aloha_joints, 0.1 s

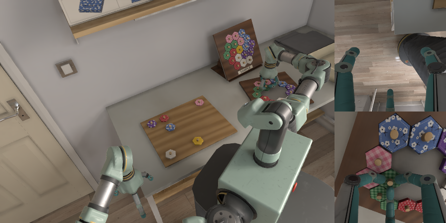R joints 74 98 -84 75 -115 97 -15, 259 -723 818, 0 0 -100, -78 62 0, 24, tips 0 -20 133, 17 10 133, -17 10 133. L joints 96 56 -75 127 -122 131 -64, 375 252 959, 0 0 -100, 0 -100 0, 142, tips 0 82 147, 71 -41 147, -71 -41 147. Torso joints 264. Base. Camera -57 435 1781, 51 -50 -70, -78 -61 -14
[1.680, 0.971, -1.307, 2.211, -2.132, 2.281, -1.118, 1.00, 0.000, 0.082, 0.147, 0.071, -0.041, 0.147, -0.071, -0.041, 0.147, 1.289, 1.717, -1.470, 1.302, -2.000, 1.691, -0.263, 0.17, 0.000, -0.020, 0.133, 0.017, 0.010, 0.133, -0.017, 0.010, 0.133, 0.264, 0.000, 0.000, 0.000]

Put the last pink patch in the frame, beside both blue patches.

[1.680, 0.971, -1.307, 2.211, -2.132, 2.281, -1.118, 1.00, 0.000, 0.082, 0.147, 0.071, -0.041, 0.147, -0.071, -0.041, 0.147, 1.289, 1.721, -1.443, 1.305, -2.021, 1.726, -0.276, 0.16, 0.000, -0.020, 0.133, 0.017, 0.010, 0.133, -0.017, 0.010, 0.133, 0.264, 0.000, 0.000, 0.000]
